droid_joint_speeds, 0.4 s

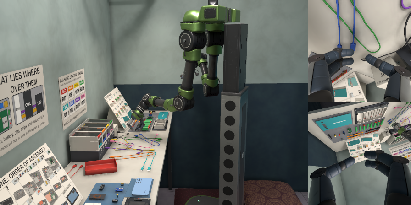R joints 56 3 131 27 -95 -136, 420 -454 346, 57 46 -68, -40 88 26, 19, tips 0 -19 130, 12 17 131, -12 18 130. L joints -24 5 84 -46 -76 -87, 547 113 54, 23 -1 -97, 51 85 11, 24, tips 0 21 129, 12 -20 130, -12 -20 130. Torso joints 729. Base. Camera -521 1917 735, 44 -87 -23, -89 -45 -3

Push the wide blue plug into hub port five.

[0.00, 0.00, 0.00, 0.00, 0.00, 0.00, 0.85, 0.000, 0.000, 0.000, 0.000, 0.000, 0.000, 0.000, 0.000, 0.000, -0.03, -0.01, 0.00, 0.00, 0.03, -0.01, 0.81, 0.000, 0.000, 0.000, 0.000, 0.000, 0.000, 0.000, 0.000, 0.000, 0.000, 0.000, 0.000, 0.000]
